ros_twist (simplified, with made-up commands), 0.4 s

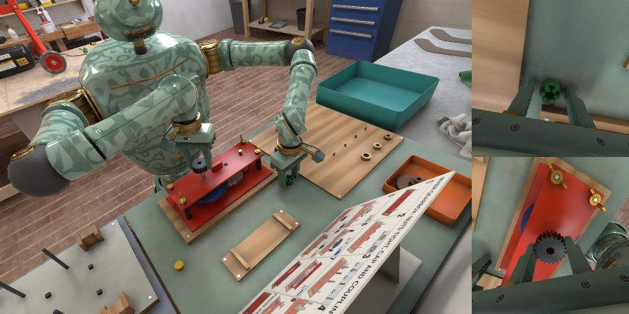R 407 -47 142, 0 0 -100, -77 -64 0, 44. L 537 171 9, 0 0 -100, 0 -100 0, 48. Base. Camera 878 -236 585, -63 41 -66, 63 76 -12

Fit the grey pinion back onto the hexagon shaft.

right_twist: {linear: {x: -0.001, y: 0.002, z: -0.017}, angular: {x: 0.00, y: 0.00, z: 0.00}}
right_gripper: {position: 0.035}
left_twist: {linear: {x: 0.000, y: 0.000, z: 0.000}, angular: {x: 0.00, y: 0.00, z: 0.00}}
left_gripper: {position: 0.048}
cmd_vel: {linear: {x: 0.000, y: 0.000}, angular: {z: 0.000}}
